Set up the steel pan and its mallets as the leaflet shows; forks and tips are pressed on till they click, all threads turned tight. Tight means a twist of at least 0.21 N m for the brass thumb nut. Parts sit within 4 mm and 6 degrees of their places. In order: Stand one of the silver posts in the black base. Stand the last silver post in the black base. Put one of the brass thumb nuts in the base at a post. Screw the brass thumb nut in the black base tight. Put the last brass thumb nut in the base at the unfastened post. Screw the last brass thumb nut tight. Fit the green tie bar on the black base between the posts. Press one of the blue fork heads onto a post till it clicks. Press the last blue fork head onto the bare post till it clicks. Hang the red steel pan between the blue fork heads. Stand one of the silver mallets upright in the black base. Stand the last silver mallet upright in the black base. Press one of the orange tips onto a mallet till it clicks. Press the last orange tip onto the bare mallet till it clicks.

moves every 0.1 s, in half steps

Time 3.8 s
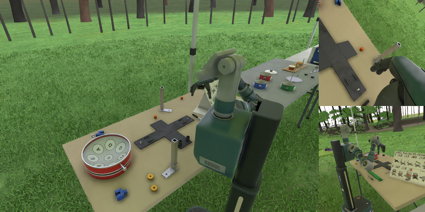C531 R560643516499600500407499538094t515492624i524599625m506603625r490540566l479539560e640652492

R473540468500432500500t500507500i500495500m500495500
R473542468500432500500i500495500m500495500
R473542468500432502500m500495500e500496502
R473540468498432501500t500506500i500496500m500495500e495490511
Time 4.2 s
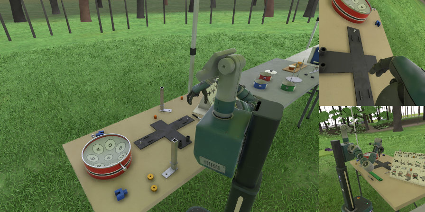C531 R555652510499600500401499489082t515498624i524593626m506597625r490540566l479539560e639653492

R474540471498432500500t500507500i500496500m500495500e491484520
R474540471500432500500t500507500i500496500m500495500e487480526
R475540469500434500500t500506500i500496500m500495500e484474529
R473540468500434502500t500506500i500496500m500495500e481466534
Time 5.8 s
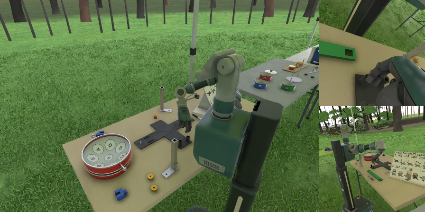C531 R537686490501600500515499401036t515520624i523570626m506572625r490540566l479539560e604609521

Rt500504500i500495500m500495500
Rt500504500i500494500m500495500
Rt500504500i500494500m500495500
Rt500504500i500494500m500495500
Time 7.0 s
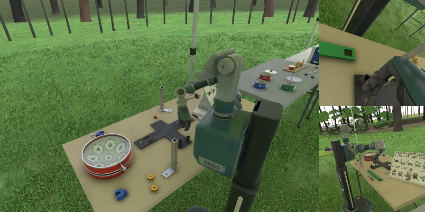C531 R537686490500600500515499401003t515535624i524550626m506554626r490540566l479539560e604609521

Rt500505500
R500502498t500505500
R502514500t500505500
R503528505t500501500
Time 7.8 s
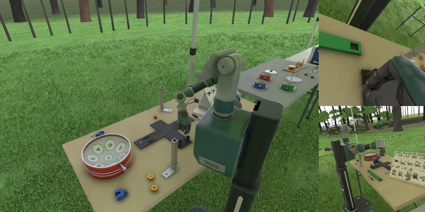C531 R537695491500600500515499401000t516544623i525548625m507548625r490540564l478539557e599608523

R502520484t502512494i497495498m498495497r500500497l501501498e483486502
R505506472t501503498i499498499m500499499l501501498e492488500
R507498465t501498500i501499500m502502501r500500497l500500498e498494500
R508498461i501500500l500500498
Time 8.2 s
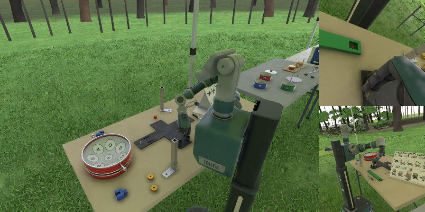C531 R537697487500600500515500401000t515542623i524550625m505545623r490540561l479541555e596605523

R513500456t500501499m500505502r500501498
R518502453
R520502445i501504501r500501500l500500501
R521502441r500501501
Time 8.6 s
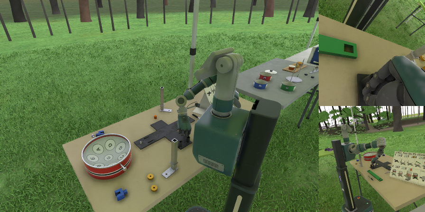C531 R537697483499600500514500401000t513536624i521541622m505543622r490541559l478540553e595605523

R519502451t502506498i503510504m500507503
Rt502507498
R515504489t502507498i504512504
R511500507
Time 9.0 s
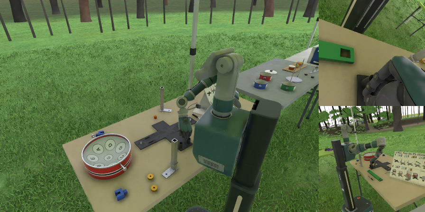C531 R537697480500600499514499401000t513535624i521541622m505545623r490542560l478540554e595605523

R509486515t501506498
R506470516i503508503
R504452509
R499446504t502517493i498493497m499492496r500500501l501500501
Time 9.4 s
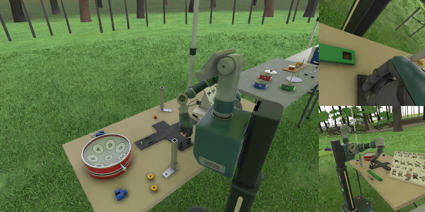C531 R539691482500600499515499401000t514540622i525551625m505551625r490542560l478540554e600605522

R498462500t505532482i495483492m498484490r499500500l501500500
Rt506538475i493480489m499480486r500500498l500500498
Rt504527483i496484492m499486490
Rt502520488i500486493m497490493r500501497
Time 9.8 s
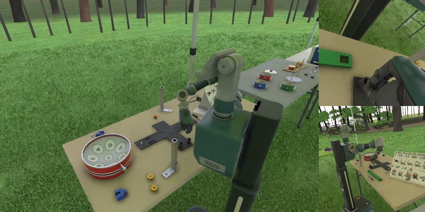C531 R538686483500600500515499401000t516547620i522550625m507547623r490542559l478541553e602604521

R498496501501502502500t501515491i499490495m497493496l500500498
R487480519499516510500t499503496i501500499m496501499r500500501l501500501
R473466543499532520500t497478503i501518504m498519504r500498503l500500503
R461470564500548531500t498459505i501537504m501535504r500498507l501498505
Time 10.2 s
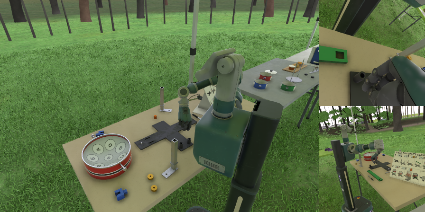C531 R535683487493600500504500400000t515547618i526552625m503551624r490541559l478540553e610609519

R453484573503554536500t498461504i501532502m501533503r500499504l500499506
R448494576507558537500t500477501i499520499m501519500
R446496575512560536500t501492500i498505498r500500502l500500502
R446496575516560535500t501499501m501501499l501500501
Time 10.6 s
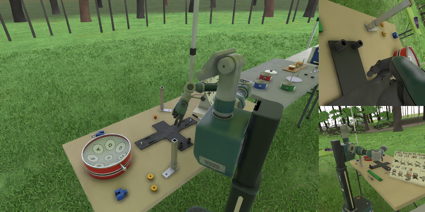C531 R524680504469595511463499407060t514509623i526584626m505583627r490540563l478539559e624633512

R448496574521558532500r500500502
R449496572526558529500t500502501i499499500m501499499r500500502
R450496568526556527500
R456496559525550525500
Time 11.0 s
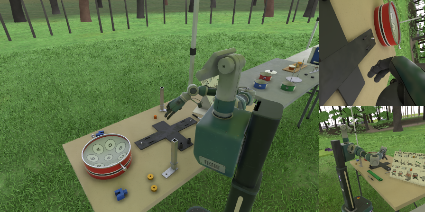C531 R513679521461583540429500430058t514510624i525583626m506582626r490540566l479539560e627642508

R461496548524542520500t501501500e494486509
R467494539521536514500i500499500
R471494534520530511500t501501500
R471496532520530511500t500501500i499499499
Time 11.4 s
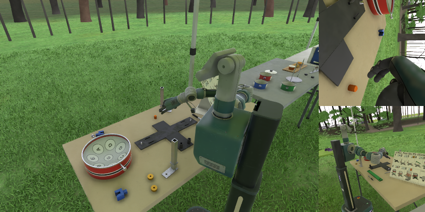C531 R507678532467572561412500452056t515511624i524582626m506582626r490540566l479539560e624638511

R473498534520532509500
R467494539525536508500m501499500
R464492545527540509500
R464492546529544507500
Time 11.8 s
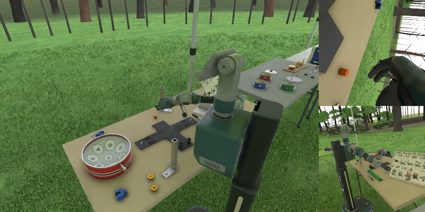C531 R501677541481559579403500476055t515512624i523581625m506582626r490540566l479539560e615656510

R467492547532546504500
R474488545535548501500
R485488542533550498500
R499494543528540497500
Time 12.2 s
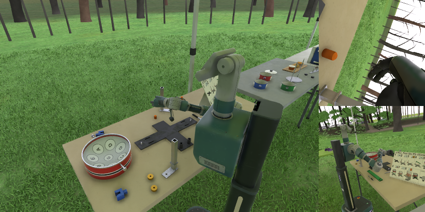C531 R496675552509540591401500510055t515512624i523581625m507581626r490540566l479539560e594676505

R509502548519528497500
R512504534511514499500
R507502512
hold
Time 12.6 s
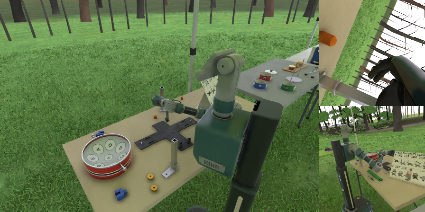C531 R498675559522532592403500523055t515512624i523581625m507581626r490540566l479539560e590679504

hold
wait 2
R502498499
hold
R502498499
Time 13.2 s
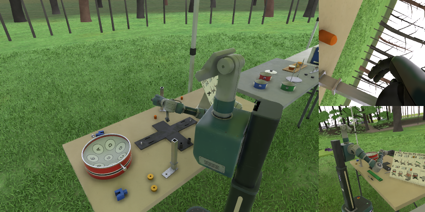C531 R499675559522531592403500523055t515512624i523581625m507581626r490540566l479539560e591679504

hold
hold
hold
R504512517t500505500i500495500m500495499
R505524538502502500500
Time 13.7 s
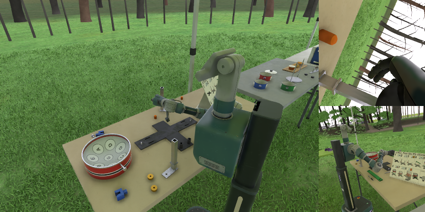C531 R499676560521531593403500523053t515513624i523581625m507580625r490540566l479539560e591678504

R509528548t500505500i500495500m500495500
R510520544t500504500i500495500m500496500
R508512533t500504500m500496500
R505506520i500496500m500495500
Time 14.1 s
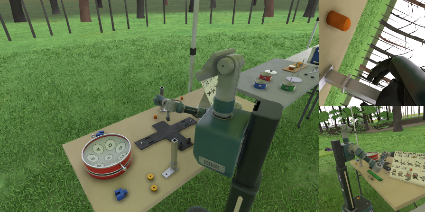C531 R501680570522531592403500524041t515518624i523574625m507574625r490540566l479539560e593677505

R502502509t500504500i500496500m500495500
Ri500496500m500496500
Rt500504500i500496500m500495500
Rt500504500i500496500m500495500
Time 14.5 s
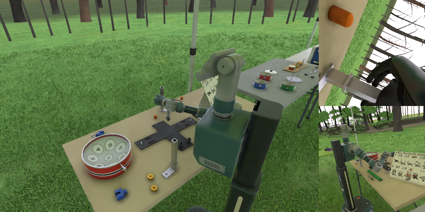C531 R501681571522531592403500524032t515522624i523569625m507569625r490540566l479539560e593677505

Rt500504500i500496500m500495500
Rt500504500i500496500m500495500
Rt500504500i500496500m500495500
Rt500504500i500496500m500495500
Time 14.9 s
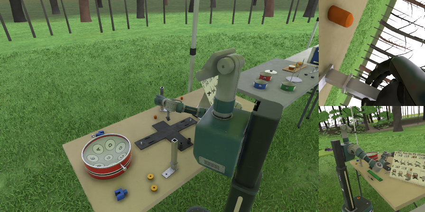C531 R501681571522531593403500524022t515527624i523564625m507563625r490540566l479539560e593677505

Rt500501500i500496500m499500500
Rt500499500i500496500m500501500
Ri500496500
Rt500506499i500499500m500496499r500500499
Rt501513497i500498499m500494498r500500497l500500498
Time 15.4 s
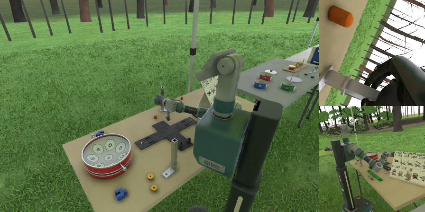C531 R501681571522531593403500524021t515526625i524560626m507562625r490540566l479539560e593677505

Rt501517496i499497498m499493497l500500497
R501492496t501514497i499495498r500500497
R500460498i499494498m499493498r500500497l501500497
R500420498r500500497
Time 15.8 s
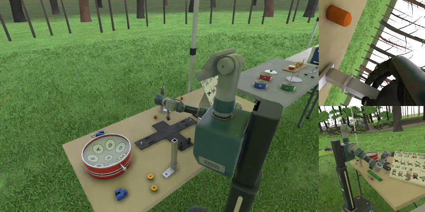C531 R501678571522531592403500524018t516529624i524562625m506561625r490540562l479539556e593676506

R500388498r500500497l501501498
R501374496m500493497r500500497l500500498
R500366498
R499366498500500498500t500513496r500501497l500500498
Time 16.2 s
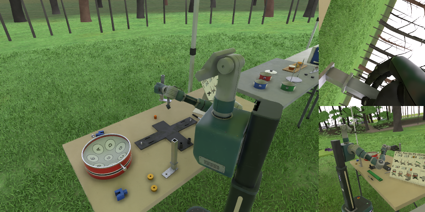C531 R501654571522531592403499524018t516528625i524561625m506560626r490540559l479539554e588668512

R499374498
R500388498
R500408498r499501499l500501499
R500430498
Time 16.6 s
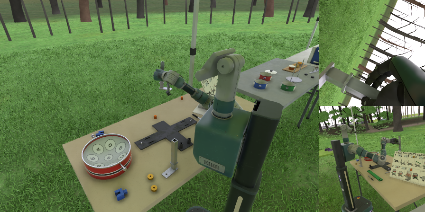C531 R501631571522531592403500523018t516529624i524561625m506560625r490541557l479540552e580660518

R501462496
R501486496r500502499l500501499
hold
hold
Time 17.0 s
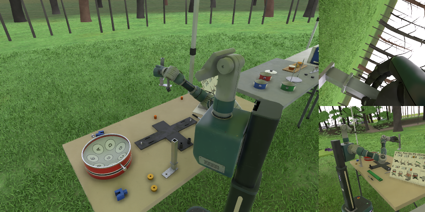C531 R501626571522531592403500523018t516529624i524561625m506560625r490543556l478541551e578658519

B497500500
B490499500
B479497500
Rt499513497 B467495500
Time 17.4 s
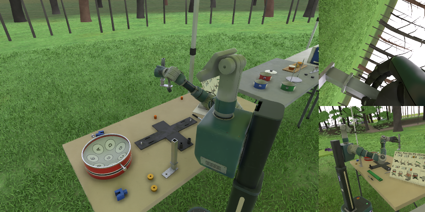C531 R504626569522531592403500523018t516529624i524561625m506560625r490543556l478542551e581658517

B456494500
B447493500
B441492500
B436491501
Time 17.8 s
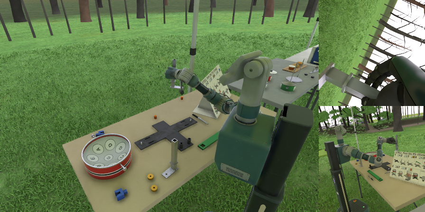C531 R524626560522531592403500523018t516528625i524561625m506560625r490543556l478542551e601658508

B434490501
B432490501
B433490500
B436491500
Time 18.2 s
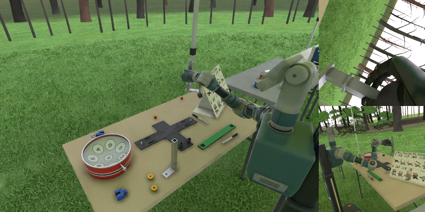C531 R549626548522531593403500523018t516528625i524561625m506560625r490543556l478542551e626658496

B441491501
B447492501
B455493501
B465495500
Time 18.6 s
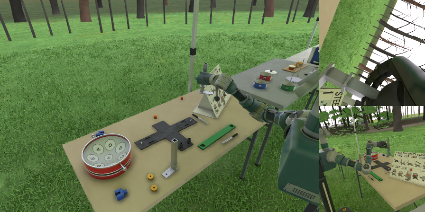C531 R570626538522531593403500523018t516528625i524561625m506560625r490543556l478542551e647658487

B476497500
Rt498513496 B487498500
hold
hold
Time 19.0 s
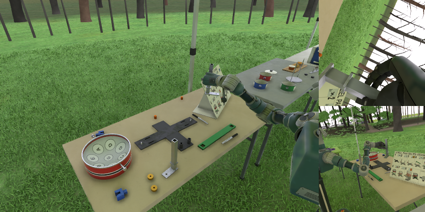C531 R576626535522531593403500523018t515528624i524561625m506561626r490543556l478542551e653658484

hold
hold
hold
hold
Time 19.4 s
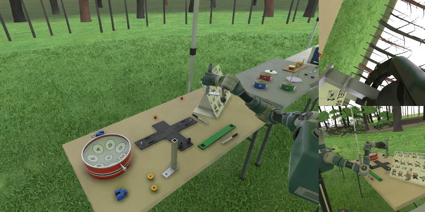C531 R576626536522531593403500523018t515528624i524561625m506561626r490543556l478542551e653658484

hold
hold
R475530485502480500500
R447564474502458500500
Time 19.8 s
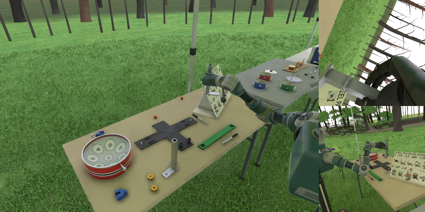C531 R574628535517530594402500518018t514528624i524561625m506561626r490543556l478542551e654659483

R428590467502444499500
R420598467502438499500
R414606466502434500500
R414604466504432501500
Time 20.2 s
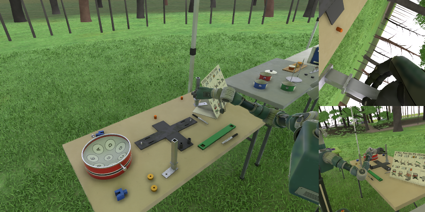C531 R556648529477529593403501476018t514528624i524561625m506561626r490543556l478542551e664664480

R421598468503438503500
R433590473501446502500
R457578483501464502500
R479564493501482502500t501513497
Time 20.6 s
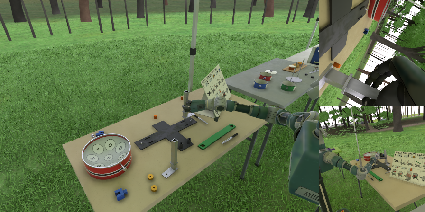C531 R540667524445527579418501443018t514528624i524561625m506561626r490543556l478542551e665660482

R493540494500492500500
hold
R501498496
hold
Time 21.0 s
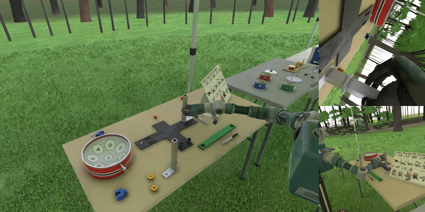C531 R539673524442527577420501440018t515528625i524561625m506561625r490543556l478542551e665659482

hold
hold
R499496496
hold
R499496496
